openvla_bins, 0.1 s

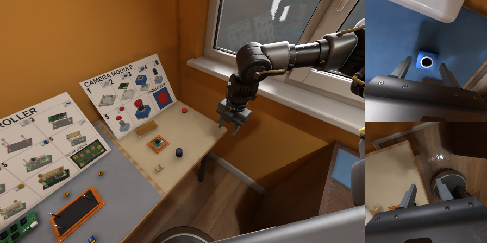R 186 30 602, 0 69 73, 71 51 -48, 50. L -841 395 377, 0 69 73, 61 -58 55, 72. Base. Camera 591, 0 -69 -73

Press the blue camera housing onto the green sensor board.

128 128 128 128 128 128 117 128 128 128 128 128 128 167 128 128 128
